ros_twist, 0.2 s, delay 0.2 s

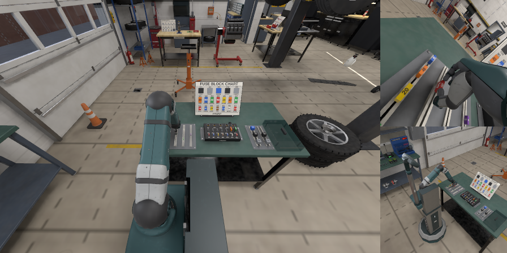R 52 -599 33, 0 0 -100, -3 -100 0, 14, tips 17 25 107, 18 65 108, 7 44 74. Base. Head -90 47. Camera -60 93 817, 0 -69 -73, -100 0 0

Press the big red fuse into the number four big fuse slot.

twist: {linear: {x: 0.000, y: 0.000, z: 0.030}, angular: {x: 0.00, y: 0.00, z: 0.00}}
gripper: {position: 0.000}
thumb: {thumb_x: 0.000, thumb_y: 0.009, thumb_z: -0.001}
index: {index_x: 0.005, index_y: -0.016, index_z: -0.004}
middle: {middle_x: 0.000, middle_y: 0.000, middle_z: -0.008}
cmd_vel: {linear: {x: 0.000, y: 0.000}, angular: {z: 0.00}}
head: {pan: 0.00, tilt: 0.00}
